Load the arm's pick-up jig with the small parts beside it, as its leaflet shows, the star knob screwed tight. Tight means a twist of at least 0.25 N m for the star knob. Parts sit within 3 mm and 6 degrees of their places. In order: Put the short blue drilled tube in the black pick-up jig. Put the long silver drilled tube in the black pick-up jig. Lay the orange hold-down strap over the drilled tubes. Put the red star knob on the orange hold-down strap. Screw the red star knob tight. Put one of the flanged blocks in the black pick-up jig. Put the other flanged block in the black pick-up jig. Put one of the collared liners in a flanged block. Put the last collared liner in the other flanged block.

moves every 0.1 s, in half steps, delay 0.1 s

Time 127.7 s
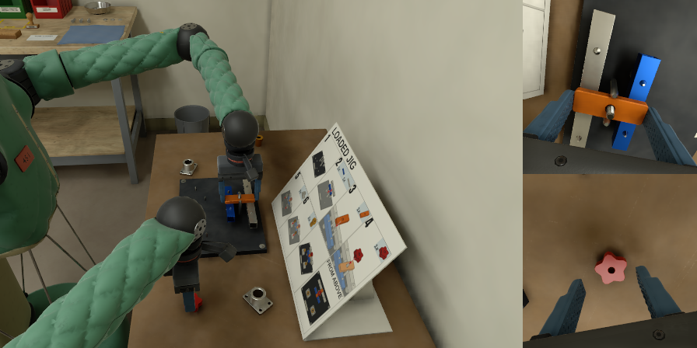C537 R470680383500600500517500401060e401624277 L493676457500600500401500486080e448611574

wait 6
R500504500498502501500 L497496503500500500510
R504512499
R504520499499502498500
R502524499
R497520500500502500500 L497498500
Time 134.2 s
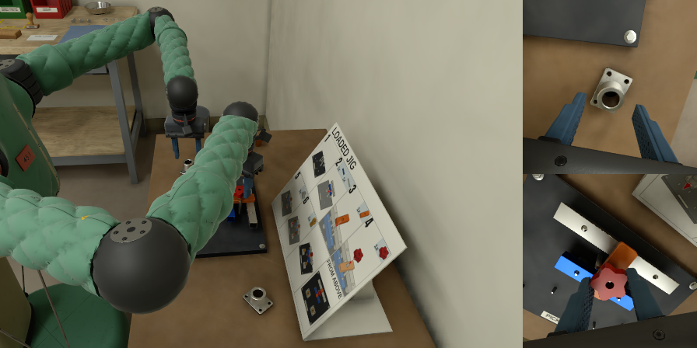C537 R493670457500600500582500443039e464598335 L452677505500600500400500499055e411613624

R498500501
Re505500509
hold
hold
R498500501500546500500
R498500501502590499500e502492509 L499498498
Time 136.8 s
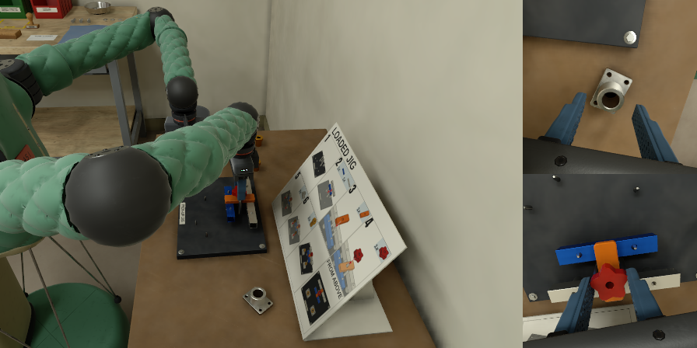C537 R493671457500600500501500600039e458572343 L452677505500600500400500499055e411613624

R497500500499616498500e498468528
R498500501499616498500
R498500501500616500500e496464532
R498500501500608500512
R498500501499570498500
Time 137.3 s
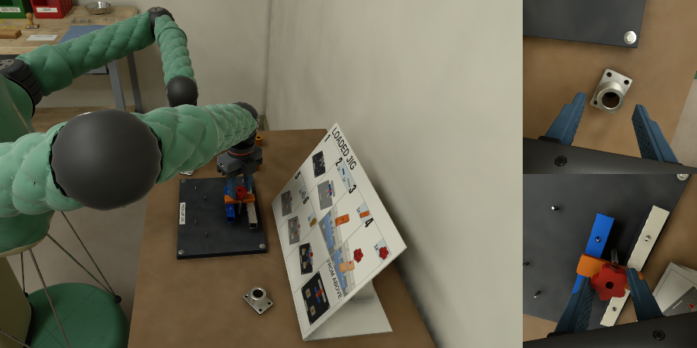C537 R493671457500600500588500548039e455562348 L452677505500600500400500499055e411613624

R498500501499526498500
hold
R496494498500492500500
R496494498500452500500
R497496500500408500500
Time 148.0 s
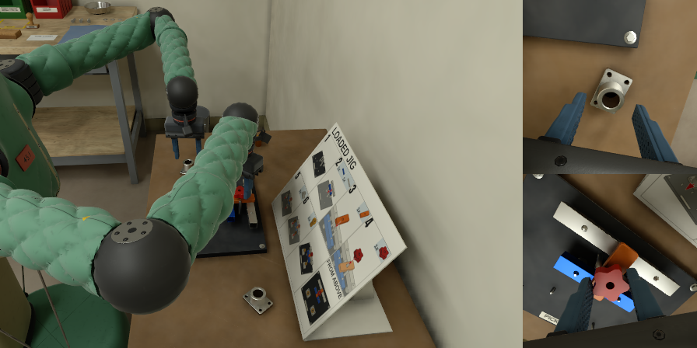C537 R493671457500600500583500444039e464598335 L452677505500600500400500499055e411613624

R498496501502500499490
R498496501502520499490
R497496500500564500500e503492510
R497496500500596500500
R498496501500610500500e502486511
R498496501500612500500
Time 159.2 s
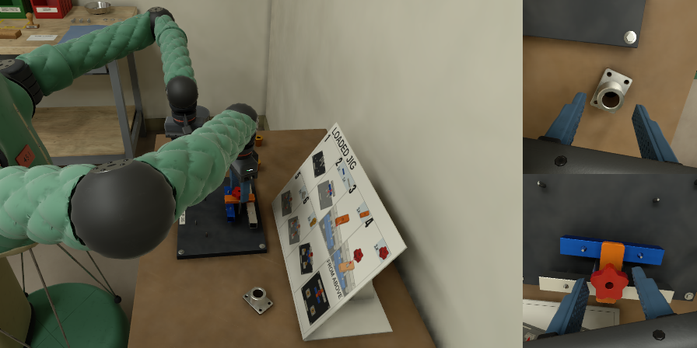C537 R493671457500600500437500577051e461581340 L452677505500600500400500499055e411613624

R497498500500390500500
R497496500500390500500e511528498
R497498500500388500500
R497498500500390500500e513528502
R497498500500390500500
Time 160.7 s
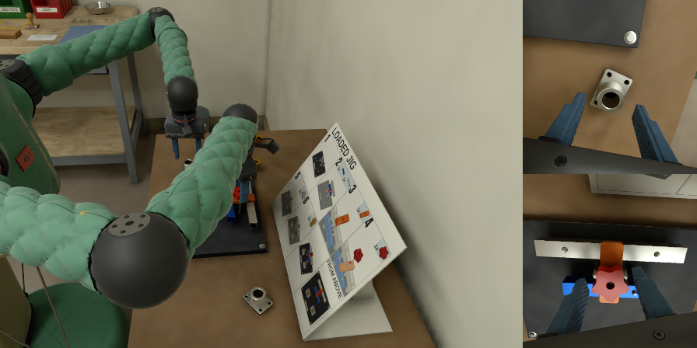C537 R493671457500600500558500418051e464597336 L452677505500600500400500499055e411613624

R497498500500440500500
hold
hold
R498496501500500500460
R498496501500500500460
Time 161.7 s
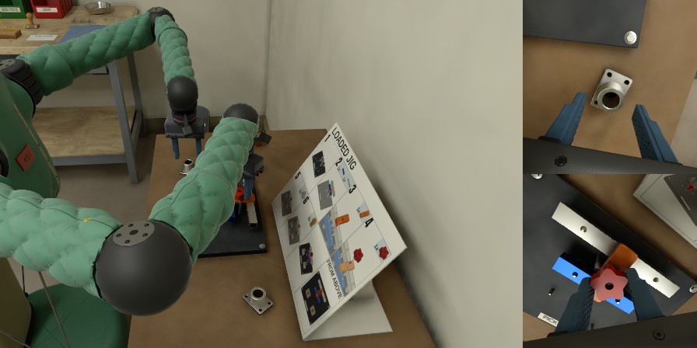C537 R494671457500600500582500443038e465599335 L452677505500600500400500499055e411613624

R496498501500602500500e503492510
R496498501502612499500
R496498501502614499500e502486511
R496498501500614500500
R497498503500614500500e503486513
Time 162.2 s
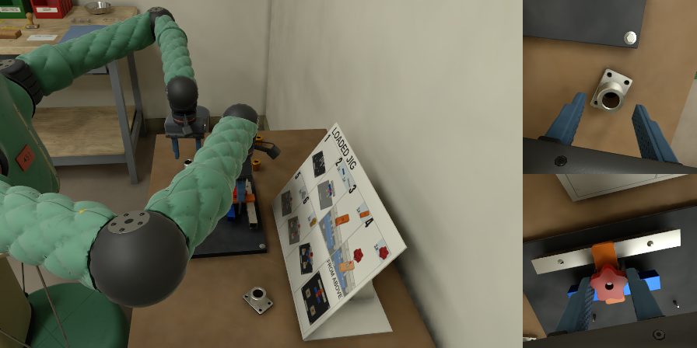C537 R493672457500600500493500400038e463594336 L452677505500600500400500499055e411613624

R497498503500610500500
R497498503500610500500e503484516
R497498503500612500500
R497498503500614500500e503484516
R497498503500614500500
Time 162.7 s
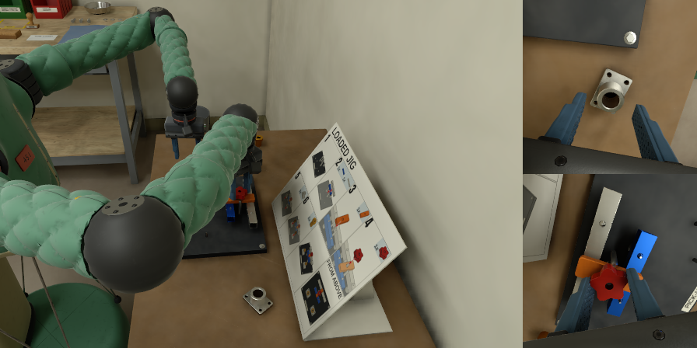C537 R493672457500600500412500453038e462589337 L452677505500600500400500499055e411613624

R498498501500612500500e502482514
R500498503500614500500
R500498503500614500500e502482517
R500498503502612499500
R500498503500614497500e502478517
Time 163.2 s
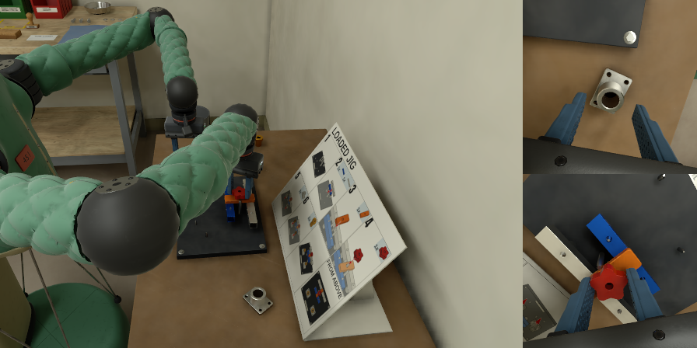C537 R493672457500600500414500551038e461583339 L452677505500600500400500499055e411613624

R498498501499614498500
R500498500499612498500e500476518
R500498500499612498500
R500498500499594498500e500478518
R500498500499570498500
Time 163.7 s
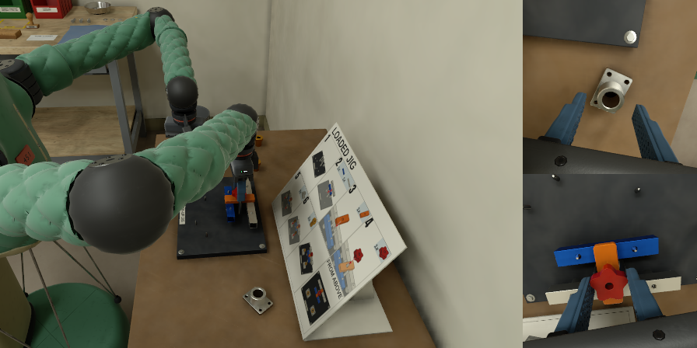C537 R493672457500600500487500599038e460578341 L452677505500600500400500499055e411613624

R500498500499544498500
R500496500499528498500
R497498500500492500500
hold
hold
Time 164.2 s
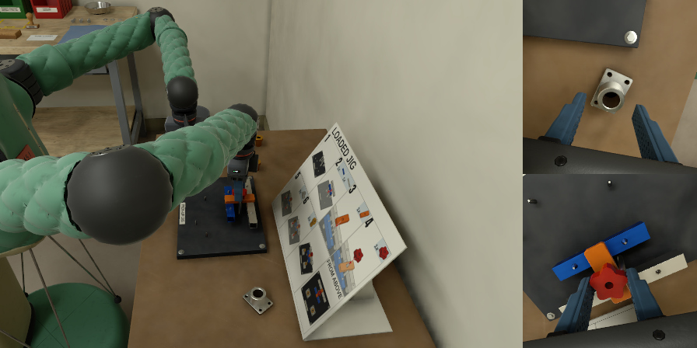C537 R493672457500600500509500600039e459575342 L452677505500600500400500499055e411613624

hold
hold
R497498500500498500512 L497506500500494500500
L497516500500488500500
L497526500500490500500
L497530500
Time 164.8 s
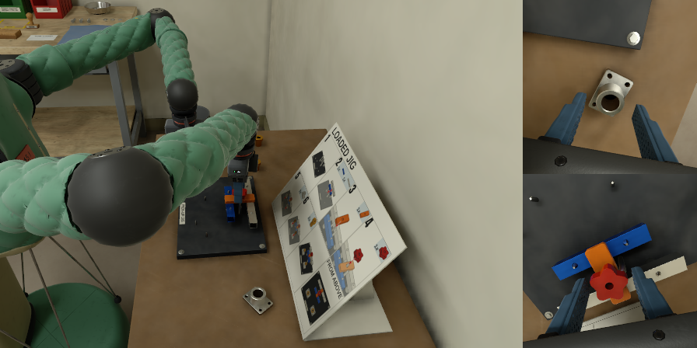C537 R493672457500600500508500600050e459575342 L452681505500600500400500494055e412615624

L497526500500498500500
R497494500 L497516500500498500460
R497484500 L497506500500500500460
R497476500 L497500500500500500460
R497474500 L497498500500500500460
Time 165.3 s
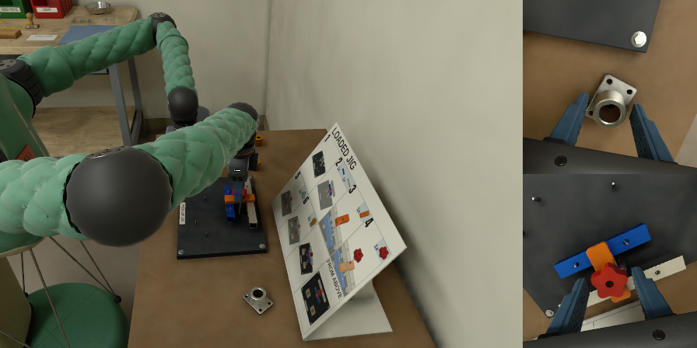C537 R493669457500600500508500600050e459575341 L452685505500600500400500493034e412618624

R497476500 L497498500500500500490
L498498501500500500490
L500498500500500500490
R498498501
hold
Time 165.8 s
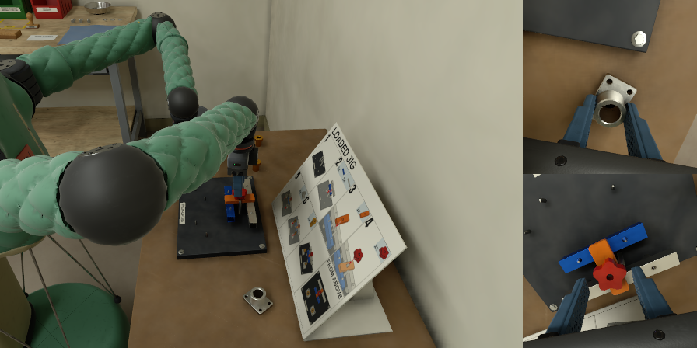C537 R493667457500600500508500600050e458574341 L452685505500600500400500493033e412618624

L497498500
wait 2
R498488494500500500504 L497486500
R500478484e495498494 L499470498
R505474456e484502472 L502454487500496500500
R510476428e474514446 L508448469500492500500
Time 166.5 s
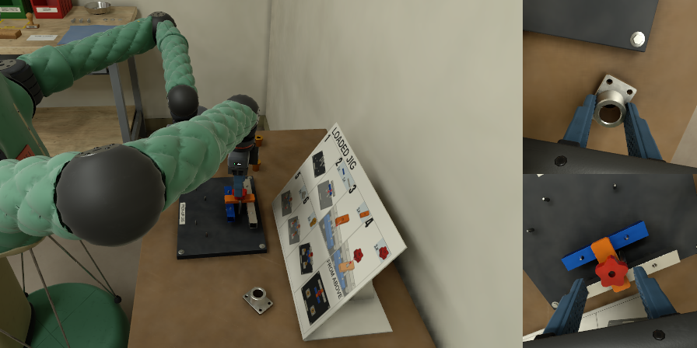C537 R494664455500600500507500600054e455573337 L452681505500600500400500492033e413615623

R517486403e466526426 L522456436502486499500
R520496388500498500500e459536419 L534470408502478499500e578476419
R520502382e459560412 L539486392500474500500e588486406
R520504385e460574413 L539494395499472498500e581494407
R519504387e456566421 L532500412499474498500e564502418
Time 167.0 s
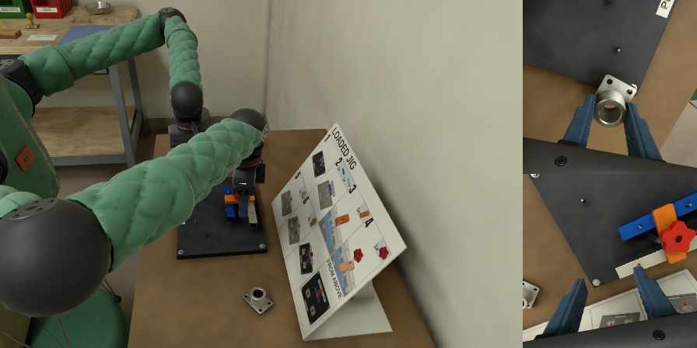C537 R498663428500600500506500600054e443585313 L460674484500600501403500475033e430609603

R517502391499498498500e451550431 L522504434499480498500e547506436
R517502391e451542439 L513506460499488498500
R517506393e455558441 L506506479499494498500
R516520402500500500500e463572448 L502504493
R514536409500498500500e466562458
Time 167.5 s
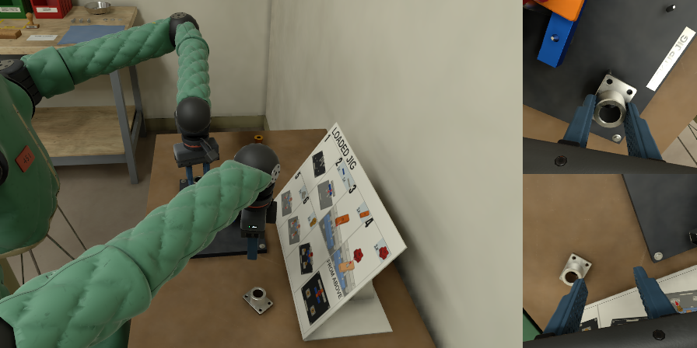C537 R504665398500600500506500600054e427600295 L465676471501600500407501462033e437609593

R510544438
R506546464 L498498501
R501536486
R499524496
R497510500
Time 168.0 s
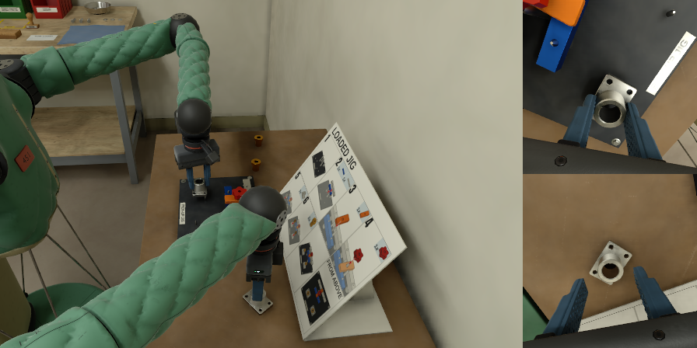C537 R506676386500600500505500600054e423607290 L465676471501600500407501462033e437609593

hold
hold
hold
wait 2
R498494504 L498498504
hold
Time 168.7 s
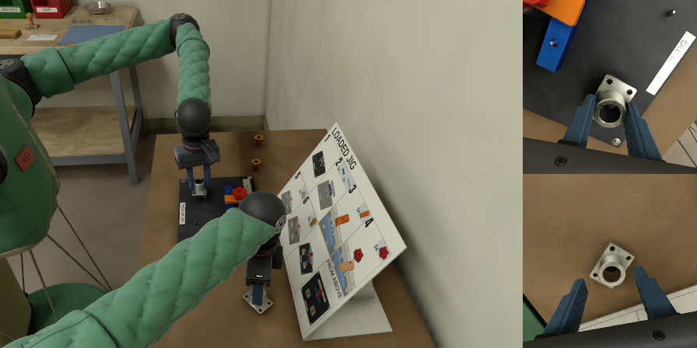C537 R506677385500600500505500600054e423607290 L465676471501600500407501462033e437609593

R498496504 L497496503
hold
hold
hold
L498500501
L498504501
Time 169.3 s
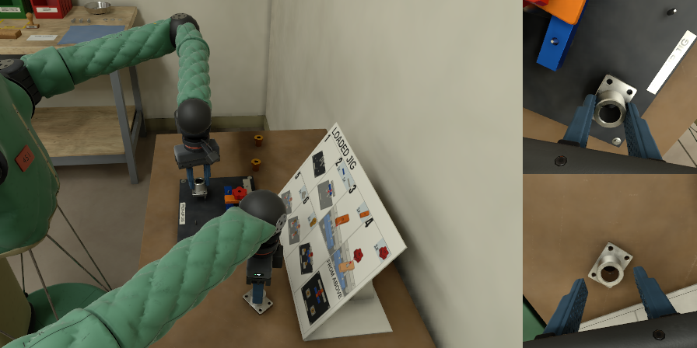C537 R506677386500600500505500600054e424607290 L465676471501600500407501462033e437609593

L498508501
L498508501
L496508501
L496508501
L498508501
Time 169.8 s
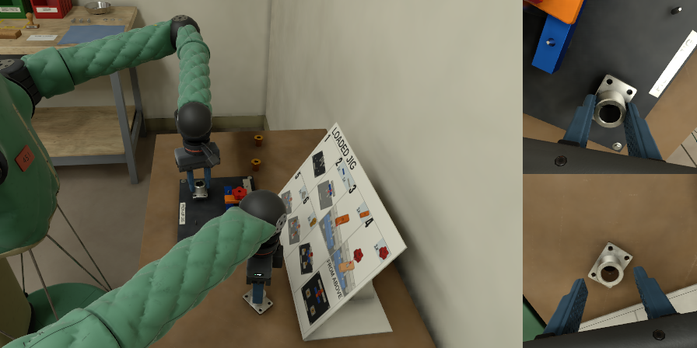C537 R506677386500600500505500600054e424607290 L465679471501600500407501462033e437611593

L497508503
L497506503
L497506503
hold
hold
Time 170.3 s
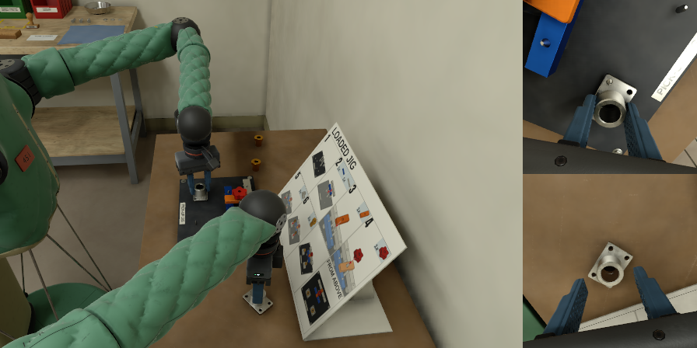C537 R506677386500600500505500600054e424607290 L465681471501600500407501462033e438612593

R498504501 L497500503501500502511
R498514501
R498526501 L497500503500500500500
R498530501
R498524501
R498514501500500500460 L497494500
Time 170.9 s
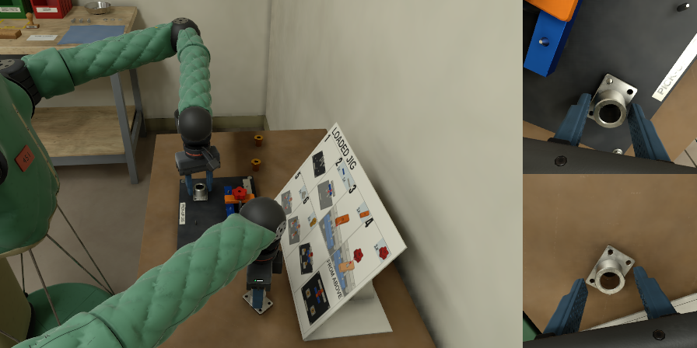C537 R506683386500600500505500600054e425609291 L465682471500600500407500462044e438613593

R497506500500500500460 L497484500
R497500500500500500460 L498472501
L498470501
R497496503499500498466 L497474500
L497484500
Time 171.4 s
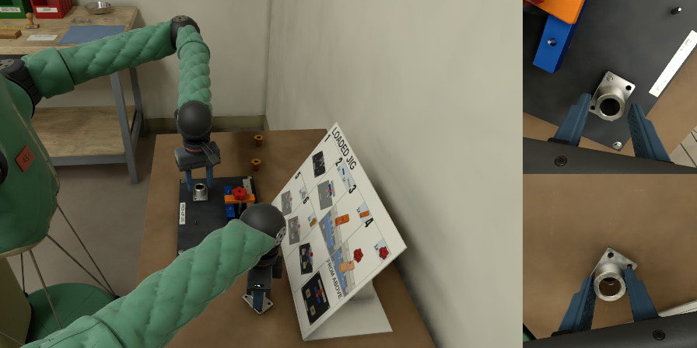C537 R506685386500600500505500600033e425609291 L465677471500600500407500462044e437610593

hold
hold
hold
hold
R497484500e508488509 L497488503
R497470503500502500500e508486509 L498478504500500500506e500492497
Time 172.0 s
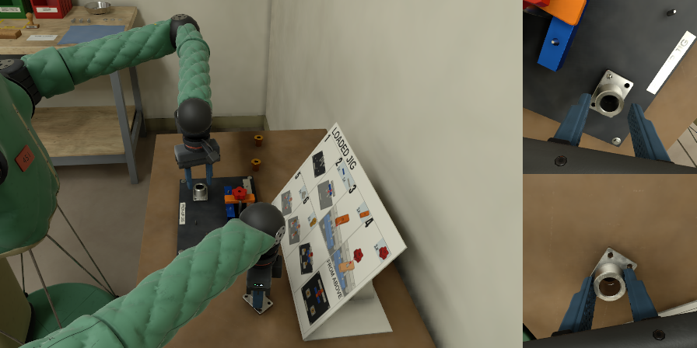C537 R506685386500600500505500600033e425609291 L465675471500600500407500462044e437610593

R490452513500504500500e509488508 L507472518
R480448525500508500500e513482512 L517474535500498500500
R459454554500516500500e520474520 L531482563
R441468579498524501500 L543490587500498500500
R430482594498530501500 L552494600500496500500
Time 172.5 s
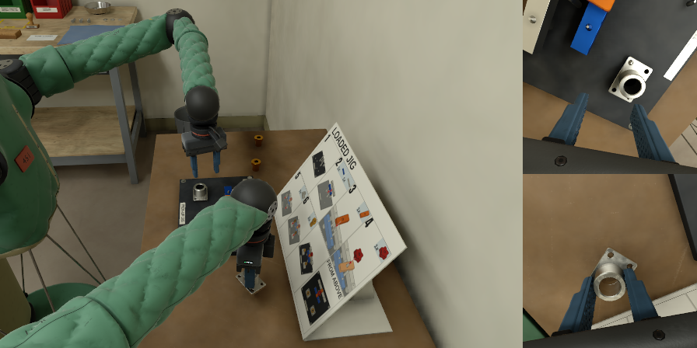C537 R499674396500600500516500599033e427603294 L472670483500600500408500461050e430608602

R429490598501534502500e545472540 L556496602500496500500
R424496599501536502500e549464548 L557498604500496500500
R424496599500536500500e555466555 L554498603500496500500
R427498597500536500500e556466560 L553498605502496499500
R432498590503532500500e554466567 L553496602502496499500
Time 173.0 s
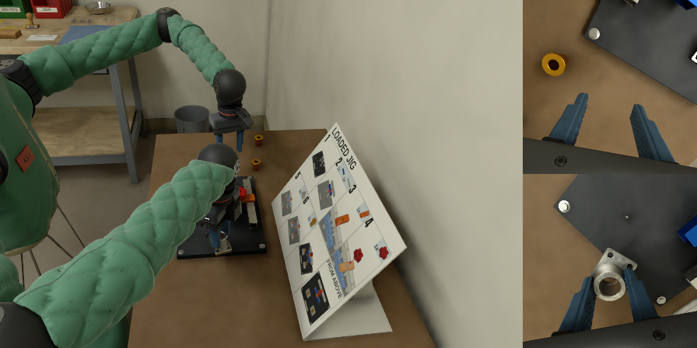C537 R482673419500600499544501590033e436596302 L485670507499600500409499458050e421611614

R440502578501528502500 L556496605500496497500
R453506562501522502500 L554498603499496498500e474510525
R470508539500514500500 L552502598500496500500
R483506520 L548508590502496499500
R492502509 L537516571502496499500
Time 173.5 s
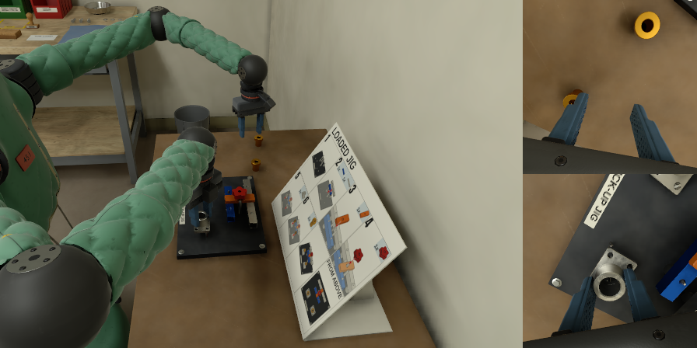C537 R470676436500600499561500579033e447589316 L502671536500600500411499455050e411613624

R495500504 L527522553
L516524531
L506518513
R497496500500502500500 L500508503
hold
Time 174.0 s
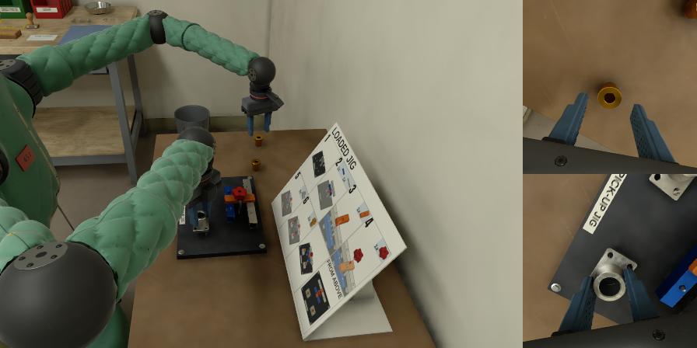C537 R470676436500600500561500579033e447589316 L506677544500600500411500454050e409617626

L497498500
hold
hold
hold
R499498498
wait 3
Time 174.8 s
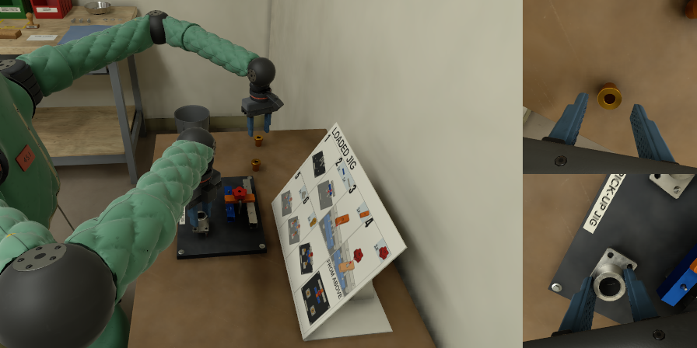C537 R470676436500600500562500579033e447589316 L506677544500600500411500453050e409617626

R497500500502498499500
R497502503
R497506503
R498508501
R497508500
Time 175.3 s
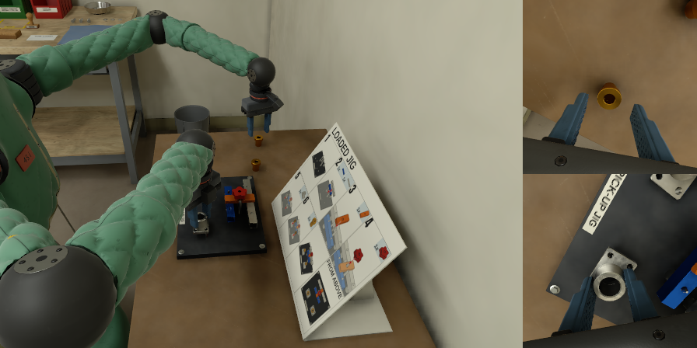C537 R470678436500600500561500579033e447590316 L506677544500600500411500453050e409617626

R497506500
R496508501
R497508500
R498508501
R498508501
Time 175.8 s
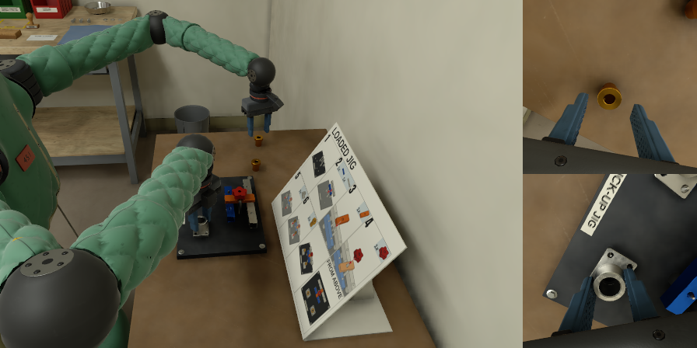C537 R470681436500600500561500579033e448592316 L506677544500600500411500453050e409617626

R497504500
R497500500
hold
hold
R497496500
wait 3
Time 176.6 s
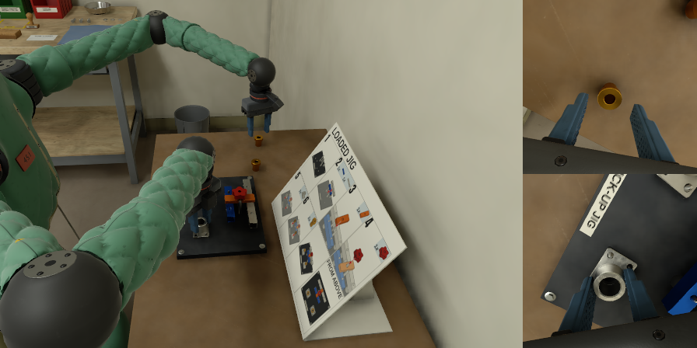C537 R470681436500600500561499579033e448592316 L506677544500600500411500454050e409617626

R498498501500500500511 L499508498
L499522498
L500526500
L500520500
L499510498
L497502500
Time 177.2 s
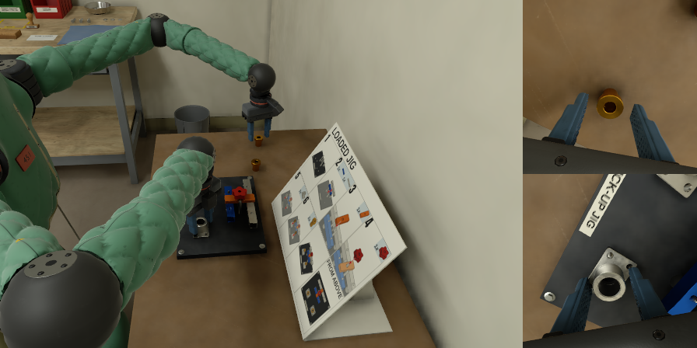C537 R470682436500600500561500579044e448592316 L507682544500600500411500453050e410619625

R497496500
L498496501500500500460
L497498500500500500460
L497498500500500500460
L497498500500500500464
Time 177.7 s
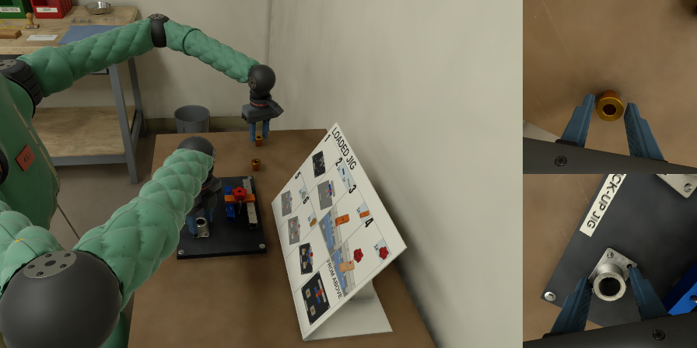C537 R470681436500600500561499579044e448592316 L506683543500600500411500454030e410619625

L498496501
hold
R497496500
R497486500
R497474503
R497470503
R498474501
